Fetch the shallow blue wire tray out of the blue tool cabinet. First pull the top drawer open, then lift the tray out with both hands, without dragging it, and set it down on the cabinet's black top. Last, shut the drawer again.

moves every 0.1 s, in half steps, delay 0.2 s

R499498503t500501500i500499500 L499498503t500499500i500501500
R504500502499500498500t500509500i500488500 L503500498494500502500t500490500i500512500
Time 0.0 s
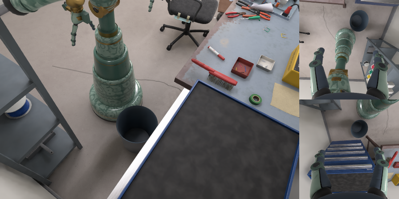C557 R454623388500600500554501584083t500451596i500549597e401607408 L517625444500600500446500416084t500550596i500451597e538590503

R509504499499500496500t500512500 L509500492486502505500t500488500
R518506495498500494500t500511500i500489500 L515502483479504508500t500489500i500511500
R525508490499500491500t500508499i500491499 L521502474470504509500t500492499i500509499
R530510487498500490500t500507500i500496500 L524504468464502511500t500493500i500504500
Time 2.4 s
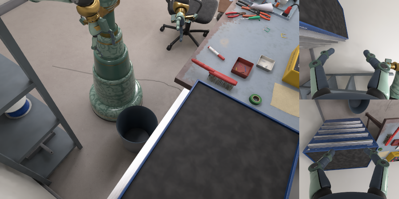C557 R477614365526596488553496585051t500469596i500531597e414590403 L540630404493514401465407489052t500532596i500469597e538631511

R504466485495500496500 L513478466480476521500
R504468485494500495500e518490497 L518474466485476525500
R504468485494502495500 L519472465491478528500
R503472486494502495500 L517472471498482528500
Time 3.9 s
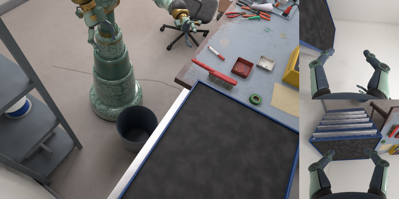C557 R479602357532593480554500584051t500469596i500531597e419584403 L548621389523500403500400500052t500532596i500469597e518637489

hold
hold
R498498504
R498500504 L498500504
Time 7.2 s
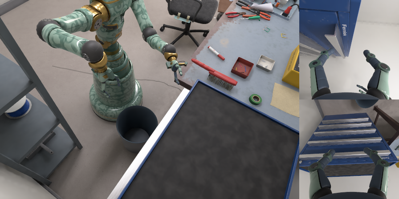C557 R479660357531593480554500584051t500469596i500531597e417634405 L548680390523501403501400499052t500532596i500469597e515702487

R498534504e506534501 L498532504e501544494
R498526504e507530503 L498526504499500498500e502540492
R498516504e507518503 L498516504e500528493
R498506504e504504502 Le499512496
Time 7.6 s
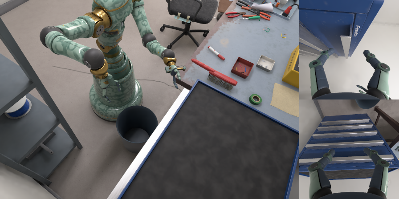C557 R479668357531593480554500584051t500469596i500531597e417642405 L548688390523501403500400499052t500532596i500469597e515712486

Re504496502
hold
hold
L506502477t500495500i500505500e520474491
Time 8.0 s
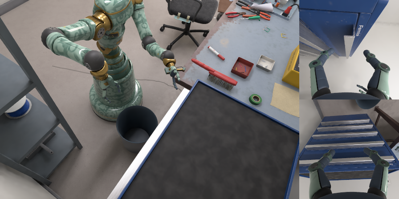C557 R479670358531593480554500584051t500469596i500531597e417644406 L547689390523500403500400500052t500532596i500469597e515716485

L513502452498502501500
L516502443t500495500i500505500
L514502446500502500500t500495500i500505500
L510500459500502500500t500496500i500505500
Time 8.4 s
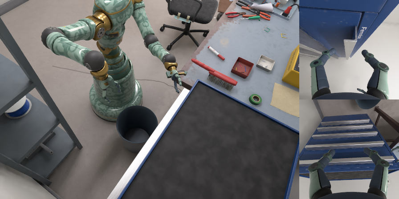C557 R479670357531593480554500584051t500469596i500531597e417644406 L549690383522500402500400500045t500528596i500472597e518711483

L509500474t500496500i500505500
L506498491t500495500i500505500
L501498502t500495500i500505500
Lt500495500i500505500
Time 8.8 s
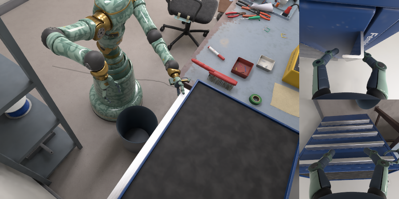C557 R479670357531593480554500584051t500469596i500531597e417644406 L552690374521500402500400501035t500523596i500477597e522696477

Lt500495500i500505500
Lt500501500i500505500
Lt500501500i500505500
Li500505500
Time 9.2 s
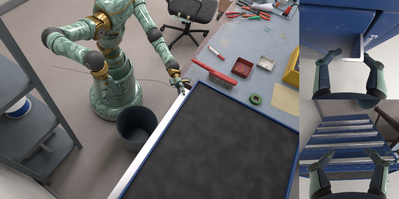C557 R479670358531593480554500584051t500469596i500531597e417644406 L552690374521499402500400501025t500519597i500483597e522695476

Li500505500
Li500505500
Li500505500
Li500505500
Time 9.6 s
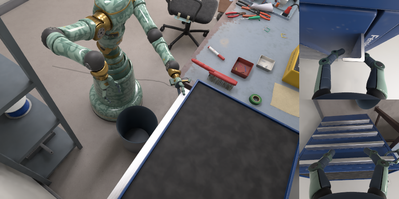C557 R479670357531593480554500584051t500469596i500531597e417644406 L552690374521500402500400500022t500521597i500488597e522695476

Li500505500
Li500505500
Li500506500
L488498508500502500500t500494499i500507497
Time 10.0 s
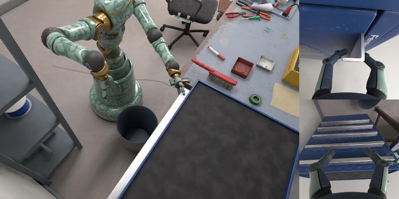C557 R479670357531593480554500584051t500469596i500531597e417644406 L552690374521500402500400500016t500521597i500493597e522695476

L480498514t500480492i500522483
L470496523500502500500t500468481i500532463
L458496531t500463471i500532449
R497496507499500498500 L443496544500506500500i500531456e482566527
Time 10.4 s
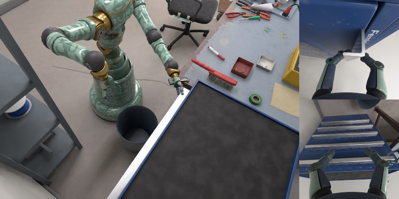C557 R479670357531593480554500584051t500469596i500531597e417644406 L550690375520500402500400500008t500519596i500500594e521697477

L433498551500510500500i500529464e489564537
L425500557501516502500i500528471
L420500560502518503500
R498498504 L417500563503520501500
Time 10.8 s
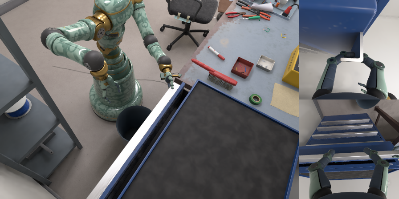C557 R479670357532593480554500584051t500469596i500531597e417644406 L538690383515498401499400501000t500516594i500505589e517711482

R498498504 L417500563503520501500i500528465
L417500563502522503500
L417500563502522503500t500467474i500527466
L417500563503522501500i500527468
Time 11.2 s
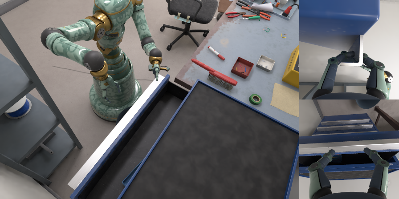C557 R479670357532593480554500584051t500469596i500531597e417644406 L521690394500498400499400502000t500515594i500506590e514722490

L417500563503522501500
L417502563503522501500
L417502563503522501500
L417500563503524501500
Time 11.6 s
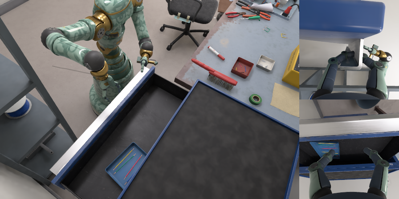C557 R479670357532593480554500584051t500469596i500531597e417644406 L503690405485499401500400502000t500515594i500506591e510728497

L418500561503524501500
L428500555501520502500i500526466
L440502547501516502500
L456502535500512500500i500526465
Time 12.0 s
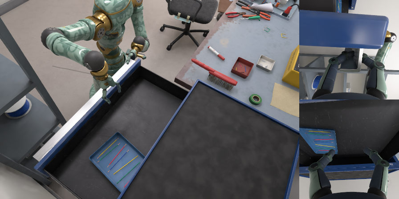C557 R479670357532593480554500584051t500469596i500531597e417644406 L486689417469499405500400501000t500515594i500507591e507733503

L469500526500508500500
L484500516
L492500510500504500500
hold
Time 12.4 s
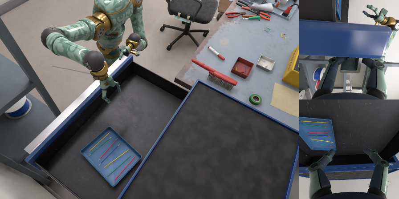C557 R479670357532593480554500584051t500469596i500531597e417644406 L478690422463499407500400501000t500515594i500507591e503735505

hold
R492502498498494504500t500504500i500495500 L497502509
R486508490497486509500 L495502511
R479514483494478516500t500504500i500495500 L491500511
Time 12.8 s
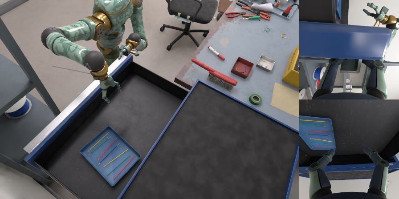C557 R479670357531593480554500584051t500469596i500531597e417644406 L478690422462499408500400501000t500515594i500507592e504735505

R474518477495472521500t500503500i500494500 L489500512
R470520474493470522500t500515497i500477494 L487500514
R470520474493468522500t500507499i500490498 L486500515
R470520474493468522500t500498500i500504500 L486500515
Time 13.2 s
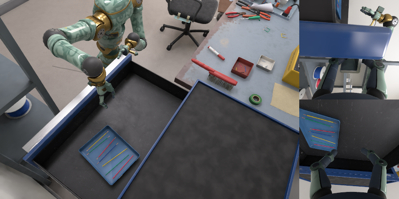C557 R474674352523596482538509592040t500474596i500525597e419644405 L476690423462499408500400501000t500515594i500507591e502735506

R471518476494468523500 L487500514
R471518476496470522500t500494501i500510502 L491500511
R470518474495470521500 L494500512
R469518473493468522500
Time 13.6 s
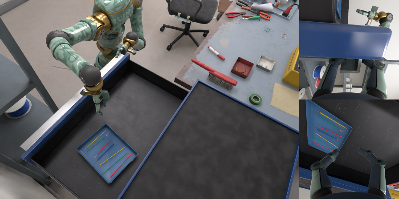C557 R468678346511598482513517598036t500475596i500522596e422645403 L474690425462499408500400501000t500515594i500507591e501736506

R470518474494468523500
R470516474496468522500
R470516474496468522500
R470516474495468521500
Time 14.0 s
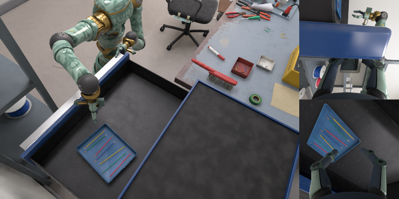C557 R461683340499598480487520597039t500474596i500525597e426646402 L474690425462499408500400501000t500515594i500507592e500736507

R472516473495468521500
R472518473496470522500
R473520475496470522500
R474522477496468522500
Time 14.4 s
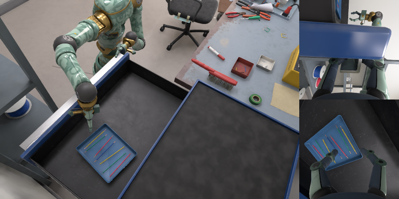C557 R455687333489596476461518590039t500474596i500525597e429647400 L474690425462499408500400501000t500515594i500507592e500736507

R475524478497468524500
R476528480499468523500
R479530483499470520500 Lt500467473i500526466
R484528487500474517500
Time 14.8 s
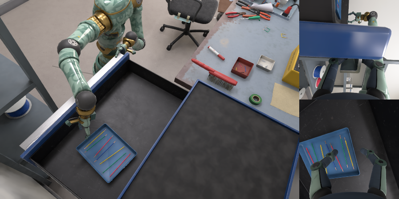C557 R449692327479593470439511578039t500474596i500525597e432650398 L474690425462499408500400501000t500515594i500507592e500736507

R490522492500480514500
R494512499
hold
hold
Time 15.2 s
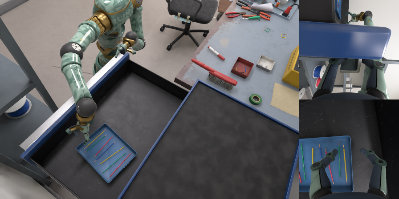C557 R447698323474591467425503566039t500474596i500525597e434653397 L474689425462499408500400501000t500515594i500507592e500736507

R499496506498500501500
hold
hold
hold
hold
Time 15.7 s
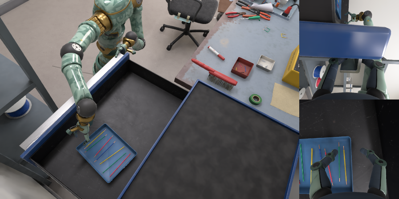C557 R446698323473590466425503566039t500474596i500525597e435653397 L474689425462499408500400501000t500515594i500507592e500736507

R498496508
hold
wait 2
R496508505t500505500i500495500
R495518503
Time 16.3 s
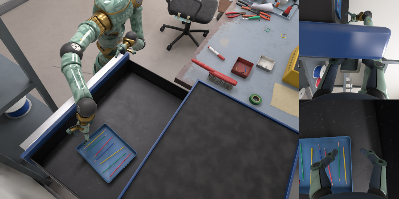C557 R446698323473590466425503566039t500474596i500525597e434653397 L474689425462499408500400501000t500515594i500507592e500736507

R494526502t500505500i500495500
R493528500t500505500i500495500
R491526501502500499500t500505500i500495500
R494524502t500505500i500495500
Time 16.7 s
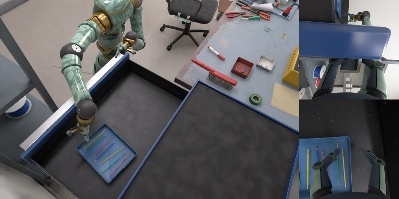C557 R446702323473590466425503566031t500479596i500521597e434655396 L474689425462499408500400501000t500515594i500506592e500736507

R496518505t500505500i500495500
R499512506t500505500i500495500
R499506506t500505500i500495500
R499504506t500505500i500495500
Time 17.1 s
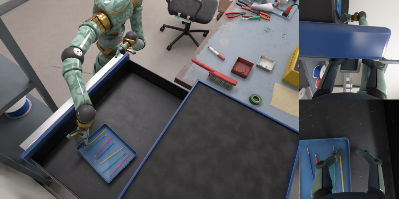C557 R445708322473591467425502566020t500485596i500516597e435658396 L474689425462499408500400501000t500515594i500506592e500736507

Rt500505500i500495500 Li500526467
Rt500505500i500495500
Rt500505500i500495500
Rt500505500i500495500
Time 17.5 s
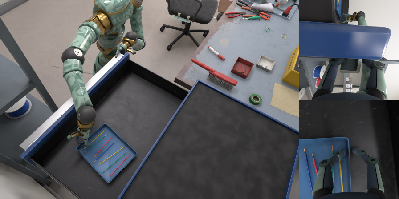C557 R445709322473591467425502566008t500491596i500510597e435658395 L474689425462499408500400501000t500515594i500506592e500736507

Rt500505500i500495500
Rt500501499i500498499
Rt500515490i500477484
Rt500527477i500465462
